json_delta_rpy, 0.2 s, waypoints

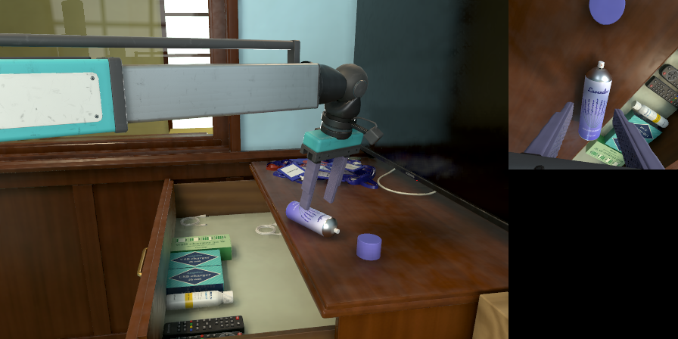R 835 -257 895, 8 25 -96, -95 32 0, 62. Camera 90 -639 1205, 77 58 -28, 60 -80 -1

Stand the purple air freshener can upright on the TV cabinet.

{"arm": {"position": {"x": 1.0, "y": 7.2, "z": -24.9}, "rotation": {"roll": -0.3, "pitch": 0.3, "yaw": -0.5}, "grip": 0.46}}
